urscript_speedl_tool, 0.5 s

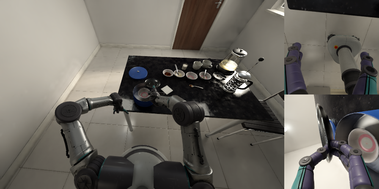R 81 539 461, -1 44 90, 0 90 -44, 0, tips 0 -6 96, 8 3 96, -8 3 96. L -153 629 306, 0 100 0, 100 0 -8, 83, tips 0 50 96, 8 -49 97, -8 -49 97. Camera 694, 0 80 60, 100 0 0

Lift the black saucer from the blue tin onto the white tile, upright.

speedl(in_tool([0.200, 0.009, 0.086, -0.01, 0.42, 0.21]), a=5) # right
rq_move(255) # right
set_thumb([0.000, 0.000, -0.002]) # right
set_index([0.000, 0.002, 0.002]) # right
set_middle([0.000, 0.004, 0.004]) # right
speedl(in_tool([0.000, 0.000, 0.000, 0.00, 0.00, 0.00]), a=5) # left
rq_move(0) # left
set_thumb([0.000, 0.000, 0.000]) # left
set_index([0.000, 0.000, 0.000]) # left
set_middle([0.000, 0.000, 0.000]) # left
